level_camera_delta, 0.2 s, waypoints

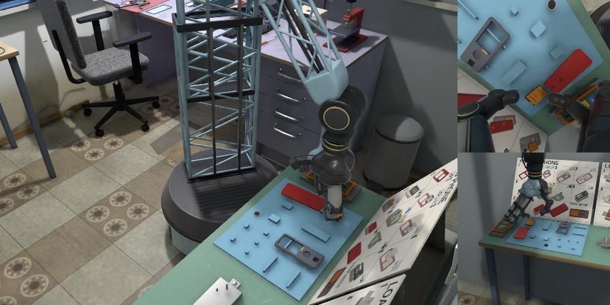R 241 732 745, 0 100 1, -7 -1 100, 50, tips 0 -38 160, 30 122 159, 0 35 162, -30 123 159. Camera 798, 0 61 79, 100 0 0

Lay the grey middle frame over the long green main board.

R470500450500534500501t500500500i500504496m500500500r500503497
